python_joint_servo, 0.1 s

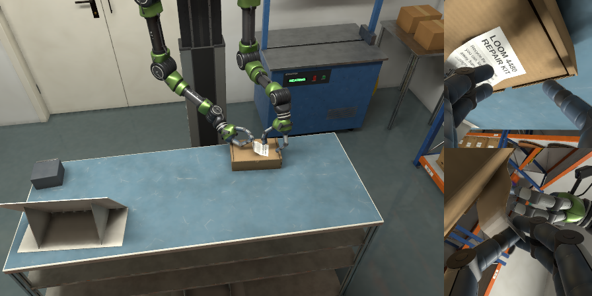R joints -51 -4 68 -90 -26 50, 449 165 924, 60 80 6, -61 40 69, 0, tips 0 -5 144, 12 3 146, -12 3 146. L joints 13 -6 100 1 -59 -138, 500 256 915, 15 -42 -89, 70 68 -21, 53, tips 0 35 145, 12 -34 146, -12 -35 147. Torso joints 778. Base. Camera 1662 -117 2055, -72 8 -69, 14 99 -3
right.servo_j([-0.889, -0.068, 1.186, -1.574, -0.448, 0.877])
right.gripper.move(0.000)
right.move_thumb(0.000, -0.005, 0.144)
right.move_index(0.012, 0.003, 0.146)
right.move_middle(-0.012, 0.003, 0.146)
left.servo_j([0.235, -0.096, 1.739, 0.020, -1.030, -2.417])
left.gripper.move(0.053)
left.move_thumb(0.000, 0.035, 0.145)
left.move_index(0.012, -0.034, 0.146)
left.move_middle(-0.012, -0.035, 0.147)
torso.move(0.778)
base.move(0.000, 0.000, 0.000)

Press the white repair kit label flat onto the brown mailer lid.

right.servo_j([-0.886, -0.066, 1.174, -1.568, -0.451, 0.860])
right.move_thumb(0.000, 0.005, 0.139)
right.move_index(0.012, -0.006, 0.142)
right.move_middle(-0.012, -0.006, 0.142)
left.servo_j([0.220, -0.100, 1.736, 0.011, -1.022, -2.400])
left.move_index(0.012, -0.034, 0.147)
